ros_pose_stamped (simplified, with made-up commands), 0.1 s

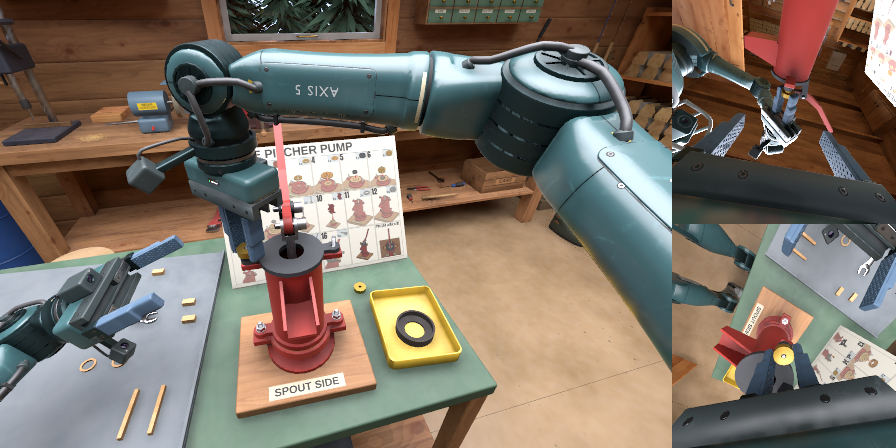R 458 36 248, 0 -1 -100, 72 70 -1, 26. L 458 148 226, 0 -91 41, 100 0 0, 104. Base. Head -11 34. Camera 116 -18 508, 81 -16 -57, -20 -98 0
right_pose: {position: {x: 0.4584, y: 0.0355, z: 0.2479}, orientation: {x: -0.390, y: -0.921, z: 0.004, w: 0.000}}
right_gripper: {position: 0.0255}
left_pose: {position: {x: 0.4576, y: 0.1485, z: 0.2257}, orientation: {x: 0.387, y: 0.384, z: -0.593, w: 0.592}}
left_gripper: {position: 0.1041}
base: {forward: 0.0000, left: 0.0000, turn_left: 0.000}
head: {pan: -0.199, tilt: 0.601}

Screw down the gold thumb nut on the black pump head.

right_pose: {position: {x: 0.4586, y: 0.0365, z: 0.2479}, orientation: {x: -0.603, y: -0.798, z: 0.003, w: -0.004}}
right_gripper: {position: 0.0208}
left_pose: {position: {x: 0.4576, y: 0.1488, z: 0.2256}, orientation: {x: 0.387, y: 0.384, z: -0.594, w: 0.592}}
base: {forward: 0.0001, left: 0.0000, turn_left: 0.000}
head: {pan: -0.198, tilt: 0.601}
